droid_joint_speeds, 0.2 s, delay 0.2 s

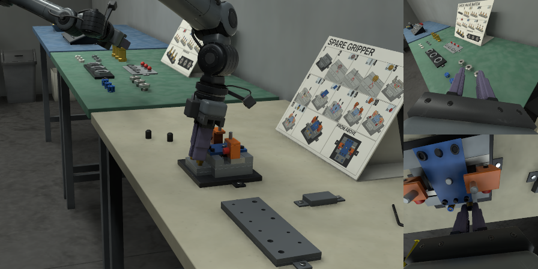R joints 103 41 -130 85 -69 20 -51, 487 -349 58, -21 -1 -98, 3 -100 0, 13. L joints 48 76 -76 124 17 -95 -107, 496 477 190, 57 72 -38, 66 -69 -32, 29. Torso joints 437. Base. Camera 91 -1489 455, 32 90 -28, 94 -33 2

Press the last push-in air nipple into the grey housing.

[0.00, 0.01, 0.00, 0.02, 0.00, -0.01, 0.02, 1.00, 0.00, 0.00, 0.00, 0.00, 0.00, 0.00, 0.00, 0.69, 0.000, 0.000, 0.000, 0.00]
